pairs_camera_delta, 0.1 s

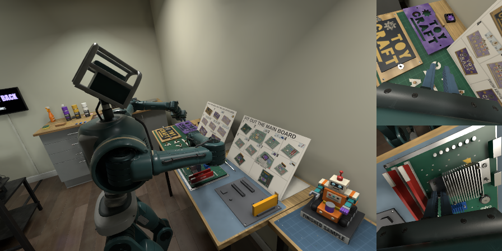R 62 252 1003, 14 92 36, -25 -32 91, 8. L -41 -44 1394, 30 43 85, 94 0 -34, 18. Base. Camera 643, -13 -92 -36

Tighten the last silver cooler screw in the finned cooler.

R: position x=+1 y=+0 z=-1 rotation rx=+3.5 ry=+24.0 rz=+9.4 grip=-8 | L: position x=+0 y=+0 z=+0 | base forward=+0 left=+0 turn_left=+0.0
